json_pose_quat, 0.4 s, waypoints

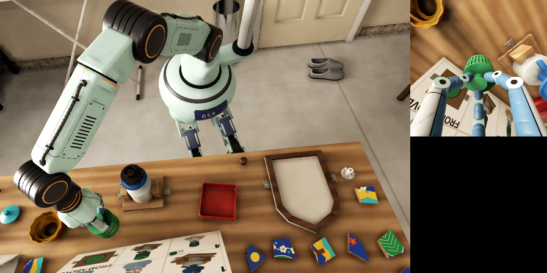R 364 -471 110, 0 1 -100, 0 100 1, 23, tips 0 -19 146, 17 10 146, -18 10 146. Base. Camera 679 -238 810, -53 16 -83, 37 93 -6
{"arm": {"position": [0.364, -0.471, 0.110], "rotation": [0.000, 0.001, -1.000, -0.004], "gripper": 0.023, "thumb": [0.000, -0.019, 0.146], "index": [0.017, 0.010, 0.146], "middle": [-0.018, 0.010, 0.146]}, "base": [0.000, 0.000, 0.000]}

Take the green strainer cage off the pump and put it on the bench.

{"arm": {"position": [0.364, -0.472, 0.076], "rotation": [0.000, 0.000, -1.000, 0.000], "gripper": 0.009, "thumb": [0.000, -0.001, 0.137], "index": [-0.005, -0.002, 0.132], "middle": [0.006, -0.004, 0.131]}}
